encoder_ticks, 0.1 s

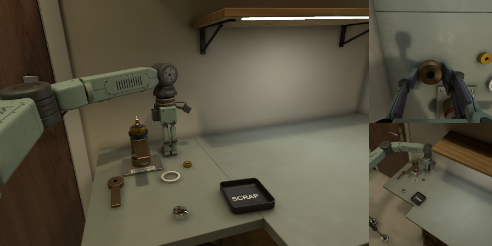R joints -20 96 87 75 86 95 20, 807 -185 23, 0 0 -100, -97 -25 0, 54. Torso joints 580. Camera 86 -233 339, 95 -1 -31, -3 -100 -4
1820,3136,3033,2904,3021,3128,2278,54,580

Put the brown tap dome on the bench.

1819,3135,3034,2907,3022,3127,2277,69,580
